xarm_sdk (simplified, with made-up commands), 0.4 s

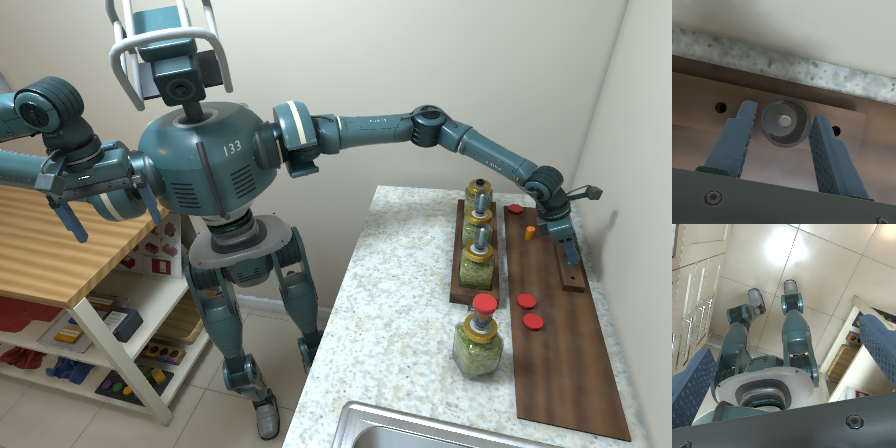R 321 -147 396, 0 0 -100, 0 -100 0, 110. L 402 775 68, 25 39 -88, 84 -54 0, 42. Base. Camera 937 92 761, -77 16 -61, 29 95 -11
right.set_servo_cartesian([320.6, -146.9, 395.6, 180.0, 0.0, 0.0])
right.set_gripper_position(850)
left.set_servo_cartesian([402.3, 774.9, 68.1, -179.9, -27.9, 57.0])
left.set_gripper_position(323)
base.move(0.0, 0.0, 0.0)

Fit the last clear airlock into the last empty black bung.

left.set_servo_cartesian([402.9, 774.1, 68.1, -179.9, -27.9, 56.9])
left.set_gripper_position(169)
base.move(0.1, -0.1, 0.0)
